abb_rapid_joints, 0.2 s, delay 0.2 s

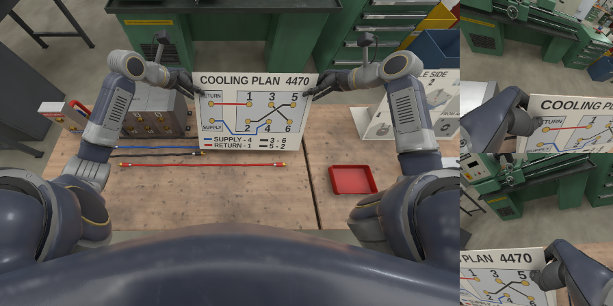R joints 66 56 -65 83 81 -75 38, 532 -266 1111, -12 75 -65, 91 -17 -37, 0, tips 15 40 124, 18 52 124, 5 52 124, -13 51 122, -27 51 110. L joints 45 47 -59 92 61 -75 58, 539 100 1111, -16 -75 -64, -92 -13 38, 0, tips 15 -41 124, 21 -53 125, 5 -53 125, -13 -53 121, -27 -51 110. Torso joints 738. Base. Head 0 66. Camera 93 -1 1576, 41 0 -91, 0 -100 0
T_ROB_R: MoveAbsJ [66.5,56.1,-65.1,82.8,80.8,-75.2,37.5], vmax, fine, tool0;
T_ROB_R: g_MoveTo 0.0;
T_ROB_R: Set_thumb [14.9,39.6,123.6];
T_ROB_R: Set_index [17.6,51.9,124.5];
T_ROB_R: Set_middle [4.8,51.9,124.2];
T_ROB_R: Set_ring [-12.8,51.5,122.0];
T_ROB_R: Set_little [-27.1,50.8,109.6];
T_ROB_L: MoveAbsJ [44.9,46.5,-58.6,91.8,60.9,-75.2,57.5], vmax, fine, tool0;
T_ROB_L: g_MoveTo 0.0;
T_ROB_L: Set_thumb [14.5,-41.0,123.9];
T_ROB_L: Set_index [20.9,-53.2,125.3];
T_ROB_L: Set_middle [4.6,-53.5,124.7];
T_ROB_L: Set_ring [-13.2,-53.4,121.5];
T_ROB_L: Set_little [-27.2,-51.4,109.6];
Set_torso [738.0];
Set_base [0.0,0.0,0.0];
Set_head [0.0,65.9];

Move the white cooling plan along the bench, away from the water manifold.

T_ROB_R: MoveAbsJ [52.1,63.4,-60.5,59.4,85.1,-71.8,28.1], vmax, fine, tool0;
T_ROB_R: Set_thumb [13.9,65.6,111.6];
T_ROB_R: Set_index [19.5,37.2,117.7];
T_ROB_R: Set_middle [5.0,43.1,119.2];
T_ROB_R: Set_ring [-11.6,45.9,119.1];
T_ROB_R: Set_little [-27.0,50.8,109.6];
T_ROB_L: MoveAbsJ [33.1,54.3,-55.4,73.5,63.0,-68.0,54.2], vmax, fine, tool0;
T_ROB_L: Set_thumb [16.8,-66.0,112.5];
T_ROB_L: Set_index [19.5,-36.4,117.4];
T_ROB_L: Set_middle [4.5,-46.8,121.5];
T_ROB_L: Set_ring [-11.5,-47.1,119.3];
T_ROB_L: Set_little [-27.1,-51.3,109.7];
Set_base [-0.1,0.1,0.0];
Set_head [0.0,65.8];
